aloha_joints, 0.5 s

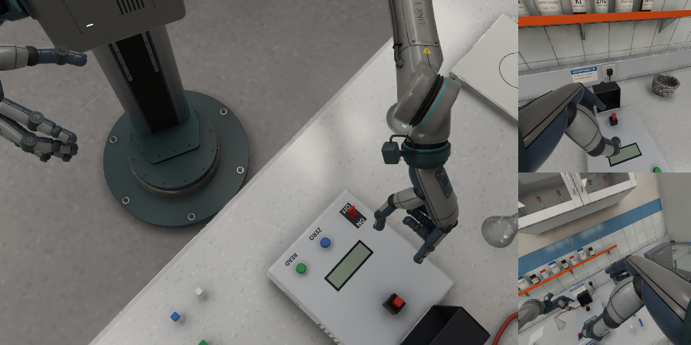R joints 148 73 82 130 75 61 -87, 433 -73 486, 33 84 -43, 94 -30 14, 93, tips 15 -10 122, 21 103 119, 4 105 123, -13 105 119, -28 101 98. L joints 115 59 71 81 -71 -58 79, 696 282 237, 21 -53 -82, -89 -45 6, 35, tips 15 -10 122, 15 -84 123, 6 -36 87, -8 -31 78, -18 -32 70. Torso joints 789. Camera 770 22 1028, -30 12 -94, 37 93 0
[2.005, 1.023, 1.247, 1.419, -1.244, -1.004, 1.380, 0.38, 0.015, -0.010, 0.122, 0.015, -0.084, 0.123, 0.006, -0.036, 0.087, -0.008, -0.031, 0.078, -0.018, -0.032, 0.070, 2.588, 1.279, 1.437, 2.275, 1.307, 1.067, -1.512, 1.00, 0.015, -0.010, 0.122, 0.021, 0.103, 0.119, 0.004, 0.105, 0.123, -0.013, 0.105, 0.119, -0.028, 0.101, 0.098, 0.789]

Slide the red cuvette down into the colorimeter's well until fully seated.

[2.047, 1.065, 1.246, 1.501, -1.252, -1.045, 1.442, 0.38, 0.015, -0.010, 0.122, 0.015, -0.085, 0.123, 0.006, -0.036, 0.087, -0.008, -0.031, 0.078, -0.017, -0.033, 0.071, 2.589, 1.280, 1.437, 2.277, 1.305, 1.068, -1.511, 1.00, 0.015, -0.010, 0.122, 0.021, 0.103, 0.119, 0.004, 0.105, 0.123, -0.013, 0.105, 0.119, -0.028, 0.101, 0.098, 0.790]
